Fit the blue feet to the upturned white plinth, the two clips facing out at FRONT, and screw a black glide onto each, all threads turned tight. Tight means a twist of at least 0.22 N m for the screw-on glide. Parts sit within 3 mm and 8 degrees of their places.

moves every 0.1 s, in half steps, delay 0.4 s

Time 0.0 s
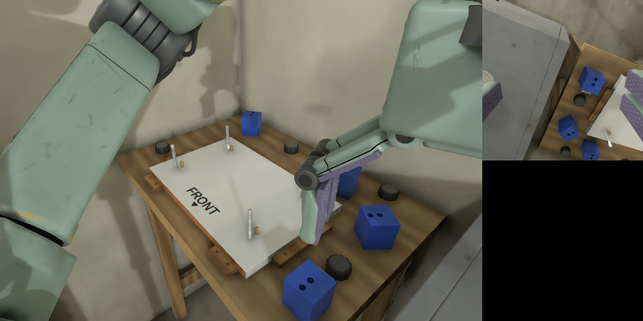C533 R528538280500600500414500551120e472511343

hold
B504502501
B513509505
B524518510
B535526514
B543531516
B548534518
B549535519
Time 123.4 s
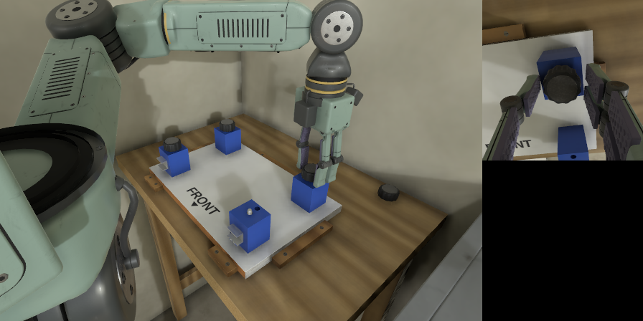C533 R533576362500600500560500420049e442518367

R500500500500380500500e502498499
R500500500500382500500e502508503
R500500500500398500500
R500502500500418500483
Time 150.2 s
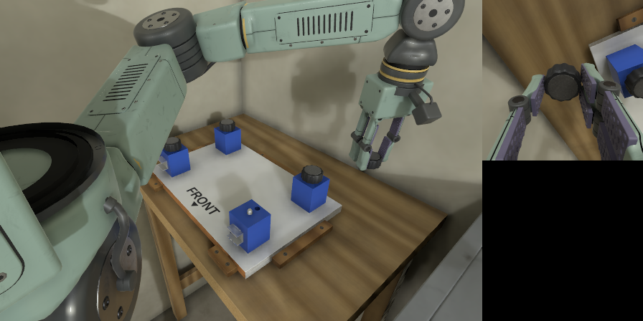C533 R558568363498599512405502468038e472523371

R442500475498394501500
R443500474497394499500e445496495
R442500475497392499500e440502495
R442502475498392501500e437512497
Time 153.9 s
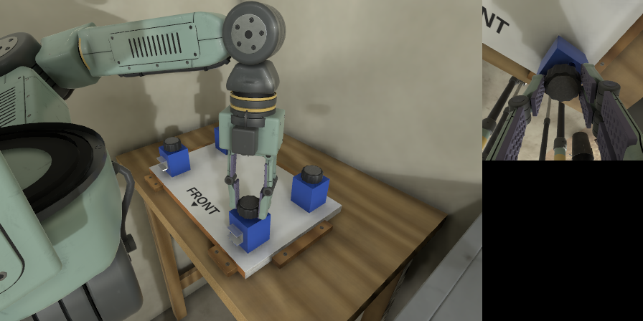C533 R502575339497599488596500471038e416530361

R502502499500614500500e514490503
R502502499500614500500e506484498
R499502498500614500500e502496499
R499502498500614500500e495498496
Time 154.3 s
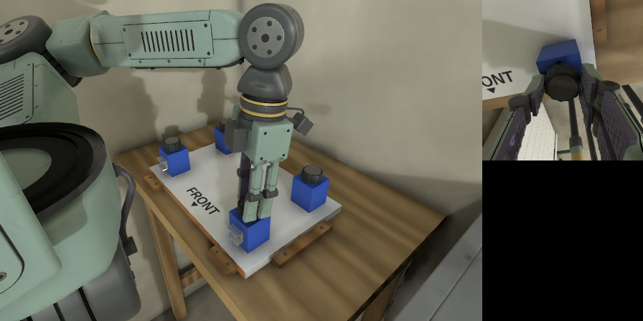C533 R502575339489599496532500405038e421524362

R499502498500614500500e491506496
R499502498500612500500e483512496
R500502500500612500500e476512492
R500502500500616500500e471522492
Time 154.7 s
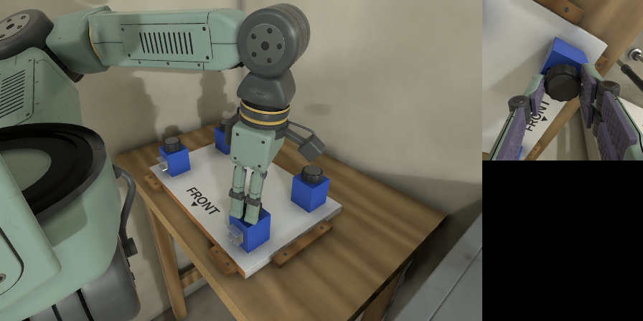C533 R502575338490599506450500413038e423523362

R500502500500614500500e469520489
R498502501500614500500e472538494
R498502501500612500500
R498502501500616500500e476550496
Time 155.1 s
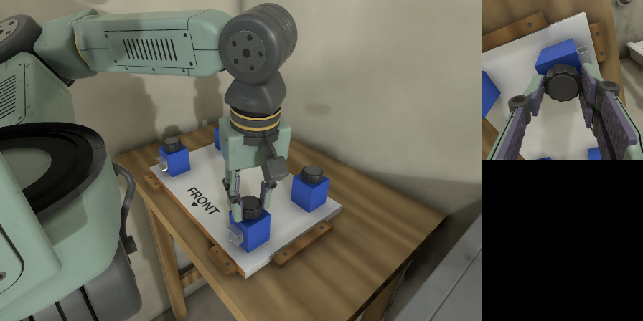C533 R502575338498599512402500480038e420524361

R498502501500612500500e476536492
R500502500500600500500e480522491
R500502500500582500500e486524497
R500502500500548500500
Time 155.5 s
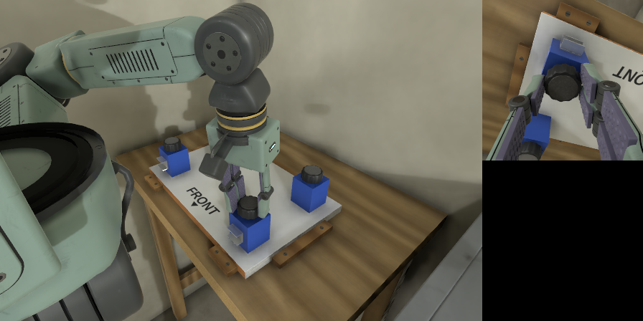C533 R502575338507599509420500560038e414533360

R500502500500518500500
hold
hold
R502502499500464500511
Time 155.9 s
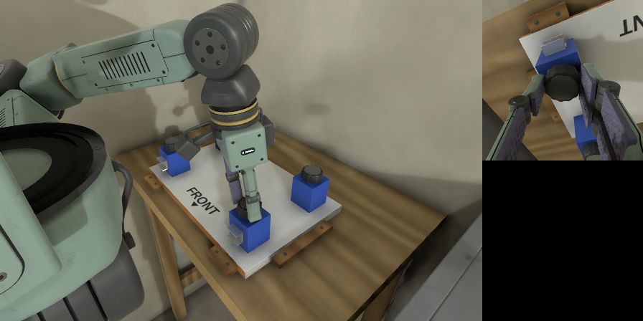C533 R502575338512599503475500597038e410539359

R502502499500426500500
R502502499500402500500e498424482
R500500500500390500500
R500500500497384499500
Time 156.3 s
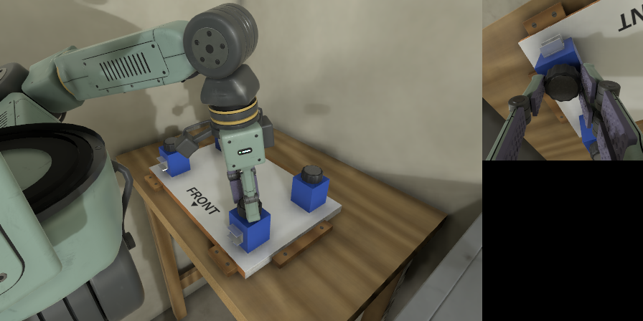C533 R502575338512599503475500597038e411540359

R502500499496382500500e521434489
R503500501496384500500e525456498
R501500502497382499500e524482508
R501500502496382498500e520502513
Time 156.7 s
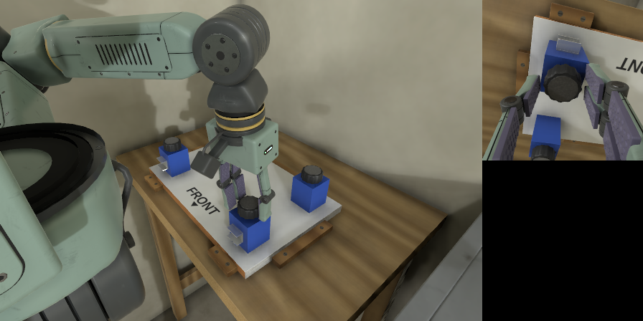C533 R502576338506599510416500555049e411526356

R500500500496382498500e514504510
R500500500496386498500e508502505
R500500500498382497500e501504502
R501500502498382497500e494502499
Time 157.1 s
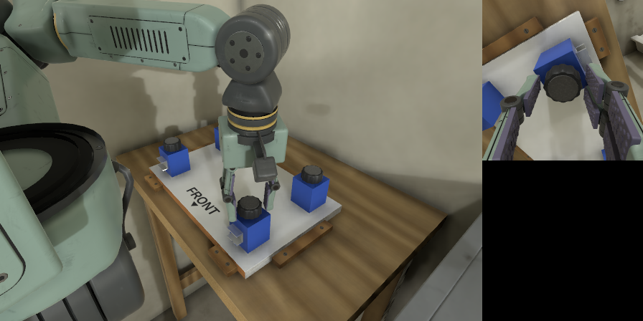C533 R502576338497600509404500470049e416515355

R499500503500382496500e492508498
R498500501501384497500e486506497
R499502498501382497500e486500492
R500502500502382496500e487504494
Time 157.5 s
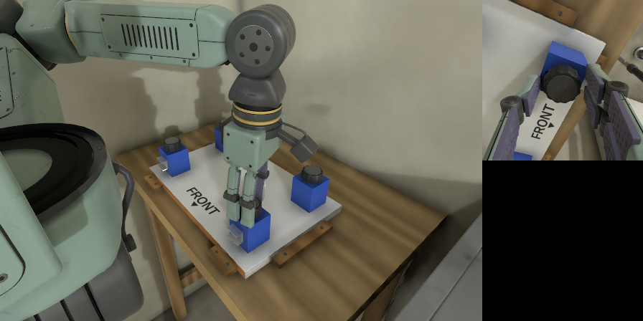C533 R502576338495600502460500408049e417516356

R500500500502382496500e486498490
R500500500502384496500e488494489
R500500500503384498500e492500495
R500500500502386499500e498512504
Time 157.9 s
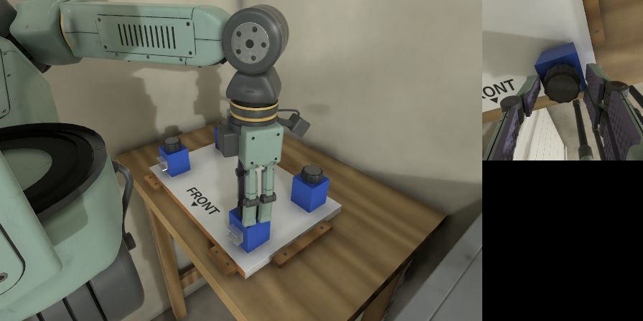C533 R502576338497600498545500411049e415517355

R500500500500384500500e501506502
R500500500500382500500e501496497
R500500500500386500500e500492496
R500500500500400500500e501494497
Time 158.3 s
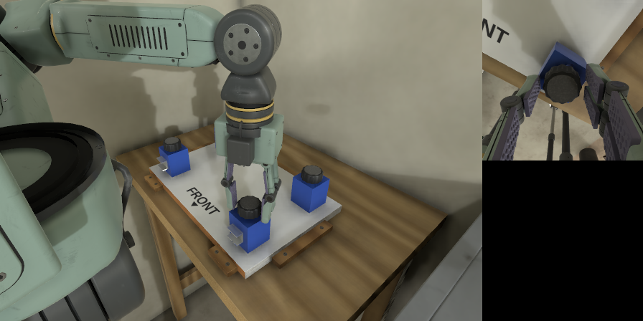C533 R502576338500600500597500476049e413517354

R500500500500418500483
R500500500500470500500
R499500498500524500500
R500500500500572500500e507546526
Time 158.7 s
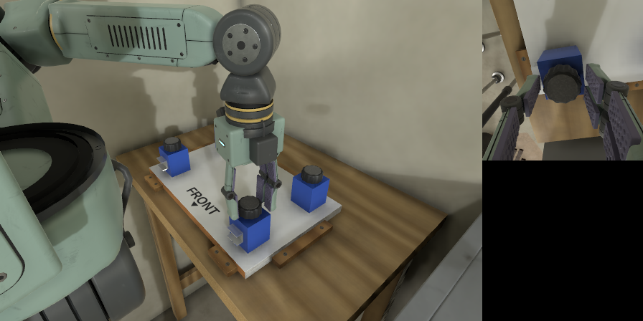C533 R502576339501600500582500557049e413517353

R500500500500602500500
R500500500500616500500
R500500500500616500500
R500500500500618500492e512536516
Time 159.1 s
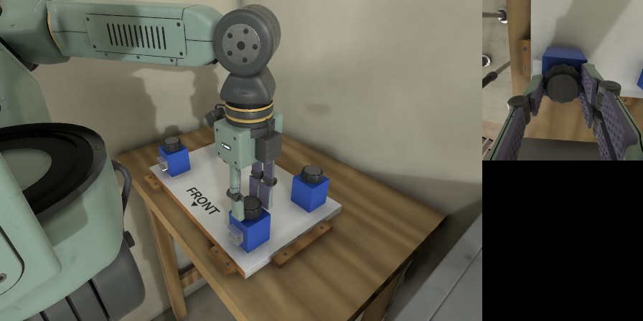C533 R502576338500600500577500564039e413516353

R500500500500616500500e504506502
R500500500500618500500e501504502
R500500500500620500500e500498500
R500500500500620500500e498490497
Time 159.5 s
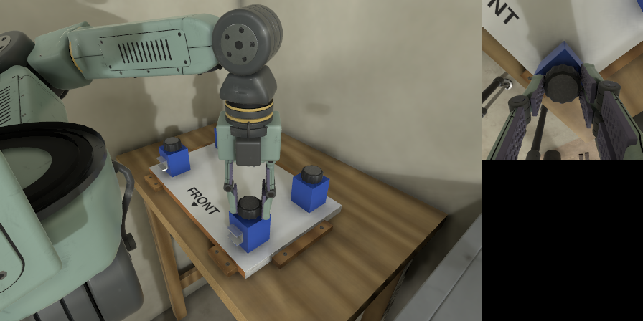C533 R502576338500600500599500485038e415529360

R500500500500618500500e501504502
R500500500500618500500e501504502
R500500500500618500500e497498499
R500500500500620500500e500500500
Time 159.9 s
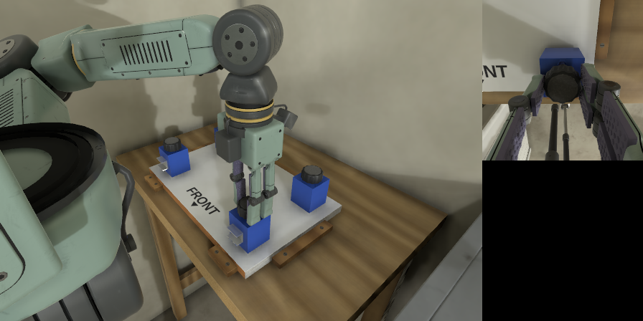C533 R502576338500600500552500415038e416530360

R500502500500618500500e500500500
R500502500500618500500e500500500
R500502500500620500500e501504502
R500502500500620500500e500502500
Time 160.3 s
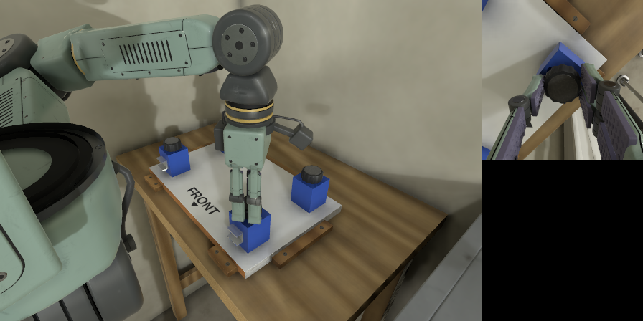C533 R502576338500600500479500402038e416530360

R500502500500618500500e496496498
R500502500500616500500e500500500
R500502500500616500500e500500500
R500502500500616500500e500502500
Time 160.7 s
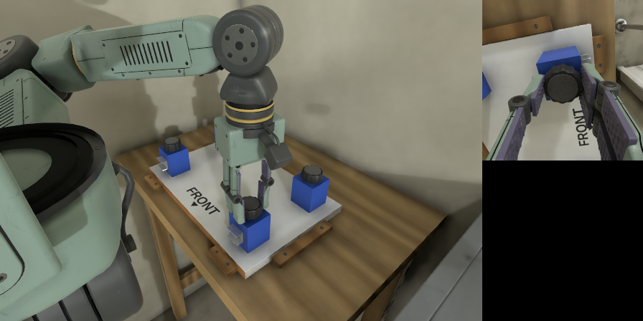C533 R502576339500600500406500465038e416531360

R500502500500618500500e501506502
R500502500500618500500e500502500
R500502500500610500500e503514505
R500502500500580500500
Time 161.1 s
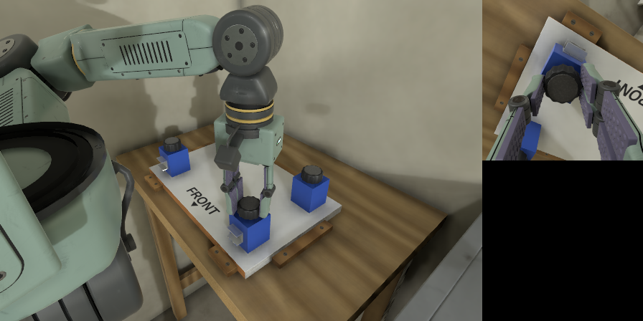C533 R502576339500600500412500548038e416530360

R500500500500544500511
R500500500500484500500
R500500500500436500500e489464486
R500500500500404500500
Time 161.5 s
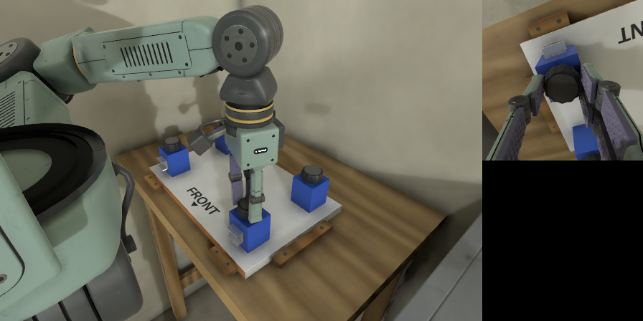C533 R502576338500600500476500597038e416532361

R500500500500388500500e484434470
R500500500500380500500
R500500500499378498500e490452473
R500500500499380498500e492476484
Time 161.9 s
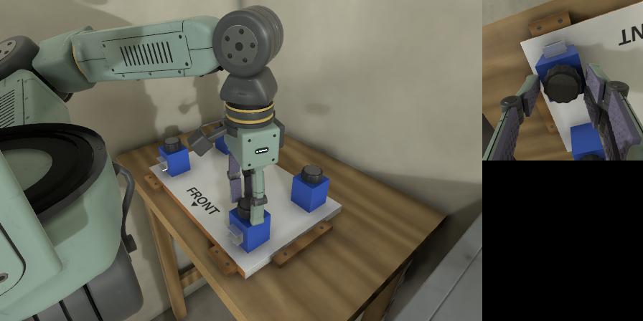C533 R502576339500600500457500590049e416531361

R500500500500380500500e495494496
R500500500500380500500e501504502
R500500500500380500500e499498498
R500500500500378500500e499498498
